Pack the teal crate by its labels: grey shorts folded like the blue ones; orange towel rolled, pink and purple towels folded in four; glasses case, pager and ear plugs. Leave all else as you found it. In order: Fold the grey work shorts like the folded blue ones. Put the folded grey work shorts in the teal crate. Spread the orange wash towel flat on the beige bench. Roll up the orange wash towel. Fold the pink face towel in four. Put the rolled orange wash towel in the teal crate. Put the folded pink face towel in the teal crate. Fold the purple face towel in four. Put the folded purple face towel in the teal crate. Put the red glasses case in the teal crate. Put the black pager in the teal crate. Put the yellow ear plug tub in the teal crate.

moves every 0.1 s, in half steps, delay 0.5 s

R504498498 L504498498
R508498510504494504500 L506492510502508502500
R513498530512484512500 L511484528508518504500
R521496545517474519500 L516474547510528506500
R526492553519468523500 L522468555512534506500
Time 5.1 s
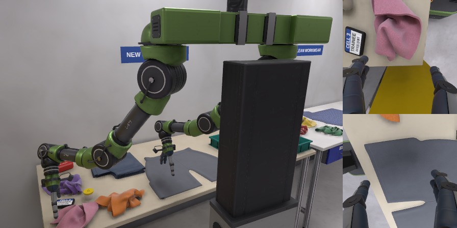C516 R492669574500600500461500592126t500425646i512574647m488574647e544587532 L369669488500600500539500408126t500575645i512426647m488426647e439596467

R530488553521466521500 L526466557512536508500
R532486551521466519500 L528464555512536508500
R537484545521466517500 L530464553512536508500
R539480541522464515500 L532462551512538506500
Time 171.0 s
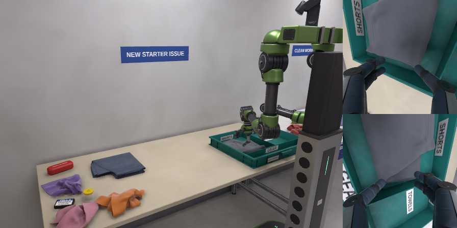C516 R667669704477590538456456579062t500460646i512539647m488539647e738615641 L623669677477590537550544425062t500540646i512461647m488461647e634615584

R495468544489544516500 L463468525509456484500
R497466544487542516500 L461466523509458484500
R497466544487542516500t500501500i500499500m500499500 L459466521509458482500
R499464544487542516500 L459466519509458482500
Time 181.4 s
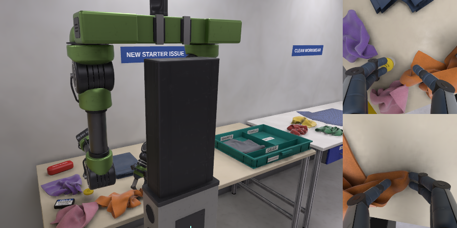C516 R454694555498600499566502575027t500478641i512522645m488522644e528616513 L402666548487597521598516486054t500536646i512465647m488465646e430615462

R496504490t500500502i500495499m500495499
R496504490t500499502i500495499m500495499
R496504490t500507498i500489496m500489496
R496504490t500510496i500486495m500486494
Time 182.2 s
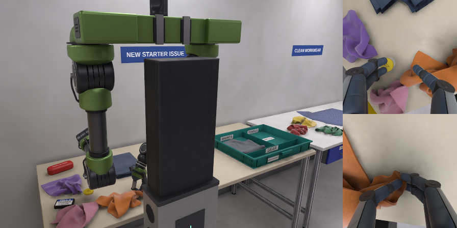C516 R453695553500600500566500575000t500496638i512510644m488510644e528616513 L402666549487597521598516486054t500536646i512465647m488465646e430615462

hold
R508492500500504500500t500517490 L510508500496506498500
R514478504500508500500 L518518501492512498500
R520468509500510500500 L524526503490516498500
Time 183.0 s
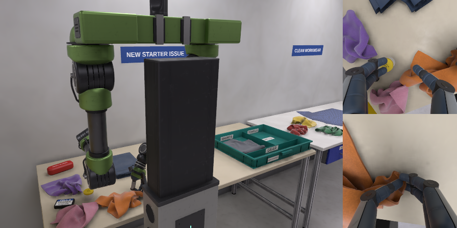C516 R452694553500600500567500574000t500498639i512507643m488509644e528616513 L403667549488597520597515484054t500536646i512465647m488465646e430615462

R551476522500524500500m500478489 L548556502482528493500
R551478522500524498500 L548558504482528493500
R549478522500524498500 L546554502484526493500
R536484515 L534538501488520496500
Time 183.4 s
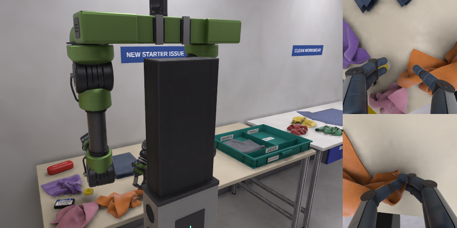C516 R456689555500600500572500569000t500498639i512504643m488509645e531615510 L407672549491598515595513473054t500536646i512465647m488465646e429615465

Rt500519489
R508496500502504500500 L508508498
Ri500485492
Ri500484491m500477488
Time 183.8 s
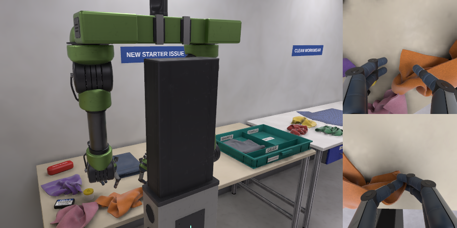C516 R465685559500600500582501557000t500498639i512502642m488509645e535615504 L415682550496600505589506456054t500536646i512465647m488465646e427614473

Rt500519488
hold
L502514498498502496500
L508540496492504492500
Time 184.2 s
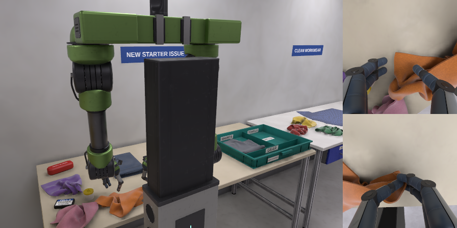C516 R468684560500600500584500554000t500498639i512502643m488509645e536614503 L418685550498600503587503451054t500536646i512465647m488465646e427614475

L510556494490504490500
L508554496492502492500
L506540496t500497500i500502500m500502500
L506522496t500489498i500508499m500508499
L508508494t500495500i500505500m500505500
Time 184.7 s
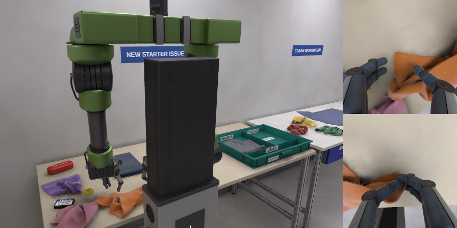C516 R468684560500600500584500554000t500498639i512502643m488509645e536614502 L418687549499600502587502450054t500536646i512465647m488465646e427613476

L510506490t500493499i500506500m500506500
L510504490t500481495i500516497m500515497
L510506490t500470487i500527492m500525492
L508504492t500470486i500527491m500526491
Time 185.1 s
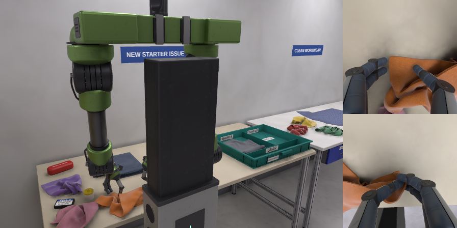C516 R468684560500600500584500554000t500498639i512502643m488509645e536614502 L419695549503600498586496449052t500535645i512466646m488466646e425612480

L508500494t500483493i500517495m500517495
L508498494t500493500i500509499m500508499
L508498494t500498502i500505500m500504501
L508500494
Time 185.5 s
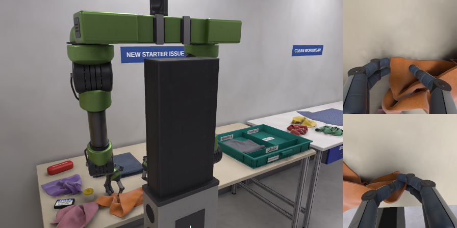C516 R468684560500600500584500554000t500498639i512502643m488509645e536614502 L420695549503600498586496449034t500525644i512473646m488474646e426613480

L508500494t500499502i500504500m500503500
L508502492t500494499i500508498m500507498
L508502492
L508502492t500486493i500515494m500515494
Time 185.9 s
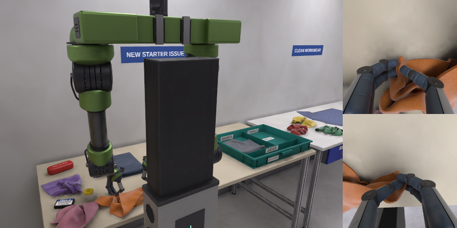C516 R468684560500600500584500554000t500498639i512502643m488509645e536614502 L422695548503600498586496449002t500508639i512488643m488489643e426613479

L508502492t500485493i500516494m500516494
L508502492t500486493m500515494
Li500514494
Lt500488495i500513495m500513495
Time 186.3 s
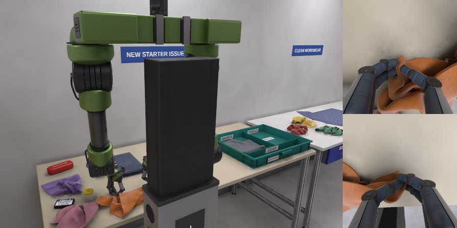C516 R468684560500600500584500554000t500498639i512502643m488509645e536614502 L423695547503600498586496449003t500508641i512488645m488488645e427613478

Lt500489495i500511495m500512495
Lt500481490i500518492m500518492
Lt500478486i500522489m500522489
Lt500477486
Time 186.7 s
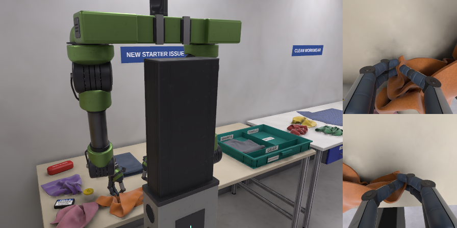C516 R468684560500600500584500554000t500498639i512502643m488509645e536614502 L424695547503600498586496449001t500507641i512490645m488489645e427613477

Li500522489m500522489
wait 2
R502494504 L502488500502492502500
R502490510500502500500 L502472502506482506500
R504486514 L502460504508476508500
R504482514500504500500 L502452506508472508500
R503472518504502502500 L500446506510468506500
R503462522506502504500 L500440508510462504500
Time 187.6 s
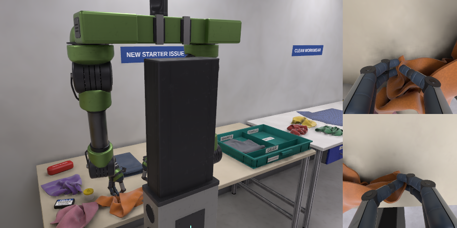C516 R468684560500600500584500554000t500498639i512502643m488509645e536614502 L424695546503600498586496450000t500507641i512490645m488490645e427613477

R505454526510502504500 L500434508510458502500
R505450526510502506500 L500432508510458500500
R505450526512502506500 L500430508510458500500
R505450528510502506500 L500432508510456500500
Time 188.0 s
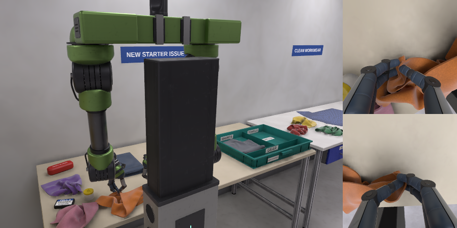C516 R468681562500600500585500552000t500498639i512502643m488509645e535615503 L424689547499600502592502461000t500507641i512491645m488490645e429614472

R503450528512502506500 L500432510510456500500
R503448528512502506500 L500432508510458500500m500522489
R507442524512500506500 L504428508512462502500
R509434520514500506500 L508424504516466503500
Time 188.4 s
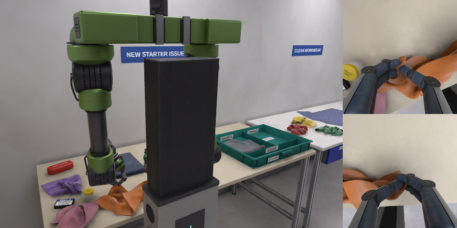C516 R469673567496600506586500552000t500499639i512502643m488509645e535614502 L424677549496600507599505486000t500506641i512492645m488490645e430615464

R511426518514500508500 L510420504518468503500
R511422518516500509500 L512420502520470501500
R511422516516500509500 L512418502520470501500
R511424516516500509500 L512420502520472503500
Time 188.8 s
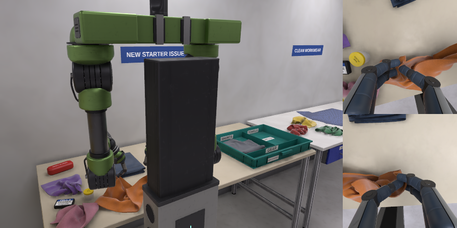C516 R469666572493599511586500551000t500499639i512502643m488509645e535614502 L424668551494599511600506507000t500506641i512492644m488491645e431616461

R511424516516500509500 L512420502518472503500
R511424518516500509500 L514420502518472503500
R511422516514500508500 L514418502520470501500t500478486
R511426516514500508500 L512422502518472501500
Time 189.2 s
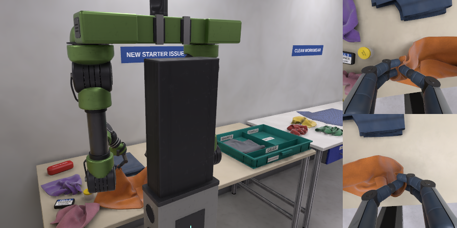C516 R471653576488597520586500551000t500499639i512502643m488509645e535614500 L425653552489597520596505528000t500506641i512493644m488491645e433615453

R508446510 L510444500514480500500
L506468500
hold
hold
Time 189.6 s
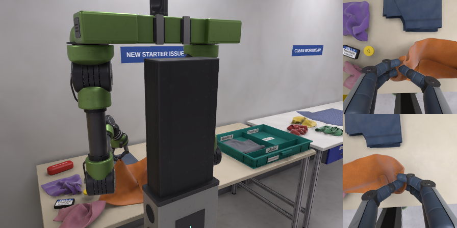C516 R473640579483594528586500551000t500499639i512502643m488509645e534614499 L427640553484595528590503543000t500506641i512493644m488491645e433615450

hold
R500498498
hold
hold
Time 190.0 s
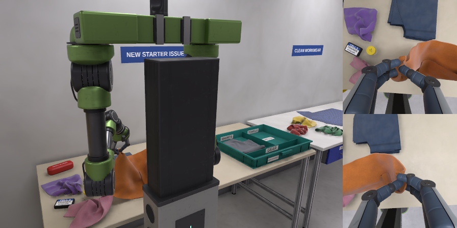C516 R473634580481593532586500551000t500499639i512502643m488509645e534614499 L428633554481593532586500551000t500506641i512493644m488491645e433615448

hold
hold
hold
hold
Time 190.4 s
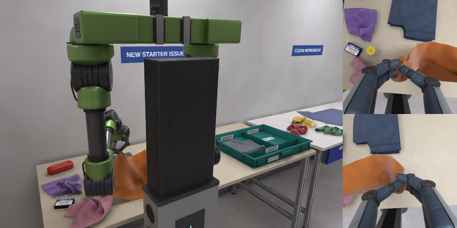C516 R473634581481593532586500551000t500499639i512502643m488509645e534614499 L428633554481593532586500551000t500506641i512493644m488491645e433615448

hold
hold
hold
hold
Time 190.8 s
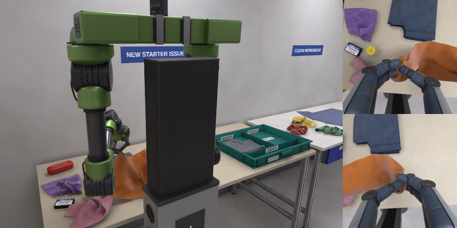C516 R473634580481593532586500551000t500499639i512502643m488509645e534614499 L428633554481593532586500551000t500506641i512493644m488491645e433615448

hold
hold
hold
hold
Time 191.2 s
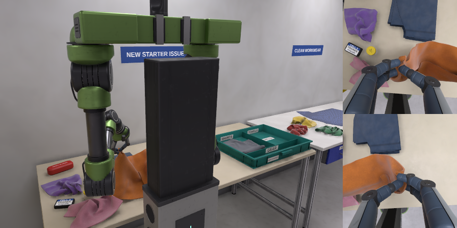C516 R473634580481593532586500551000t500499639i512502643m488509645e534614500 L428633554481593532586500551000t500506641i512493644m488491645e433615448

hold
hold
hold
hold
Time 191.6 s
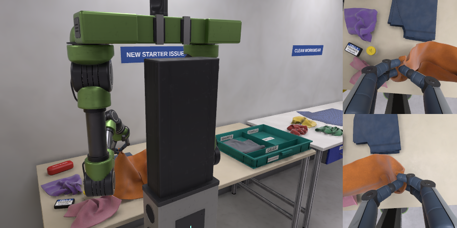C516 R473634580481593532586500551000t500499639i512502643m488509645e534614500 L428633554481593532586500551000t500506641i512493644m488491645e433615448

hold
hold
hold
R506482508506500502500 L494482500504500502500
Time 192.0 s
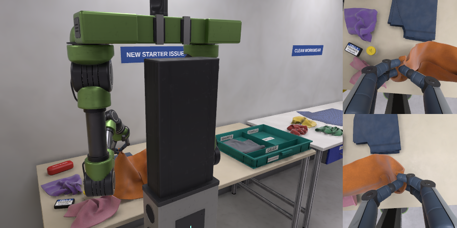C516 R473634580481593532586500551000t500499639i512502643m488509645e534614500 L428633554481593532586500551000t500506641i512493644m488491645e433615448

R509464516510500506500 L486464504508500506500
R511450524514500508500 L480450505512498508500
R513444526514500508500 L478444505514498508500
R513442526514500508500 L478444505516500509500
